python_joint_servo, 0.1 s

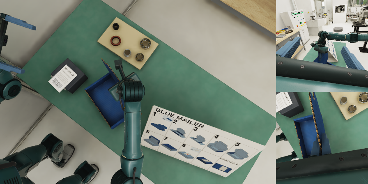R joints 73 23 -53 70 -103 90 -33, 596 -95 228, 13 40 -91, 95 -30 0, 2. L joints 58 2 12 109 77 -100 145, 472 105 512, 32 -95 -7, -90 -28 -34, 110. Torso joints 437. Base. Camera 464 -280 1058, 17 13 -98, 60 -80 0
right.servo_j([1.269, 0.399, -0.926, 1.226, -1.793, 1.575, -0.577])
right.gripper.move(0.002)
left.servo_j([1.008, 0.040, 0.208, 1.902, 1.341, -1.743, 2.525])
left.gripper.move(0.110)
torso.move(0.437)
base.move(0.000, 0.000, 0.000)

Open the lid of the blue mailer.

right.servo_j([1.228, 0.471, -0.920, 1.387, -1.832, 1.559, -0.363])
right.gripper.move(0.000)
left.servo_j([1.008, 0.040, 0.207, 1.903, 1.340, -1.743, 2.525])
